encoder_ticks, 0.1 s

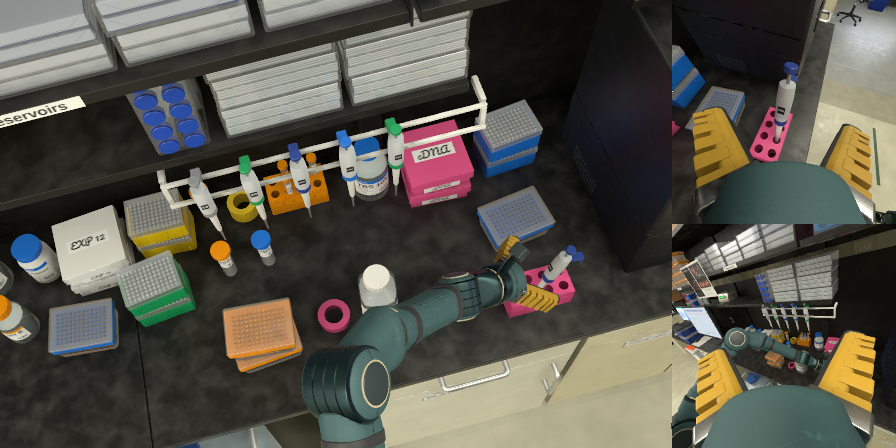R joints -2 -58 -5 127 40 46 124, 241 -235 692, 85 52 -7, 52 -85 -8, 87. L joints -15 61 15 92 89 17 33, 580 -237 219, 23 -83 -50, -97 -23 -6, 87. Torso joints 165. Camera 100 133 1526, 46 -3 -89, -24 -97 -9
2029,1393,1988,3495,2502,2575,3464,87,1881,2742,2217,3095,3064,2243,2420,87,165

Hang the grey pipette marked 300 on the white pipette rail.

2029,1394,1987,3495,2502,2575,3464,87,1879,2780,2231,3067,3117,2223,2365,61,165
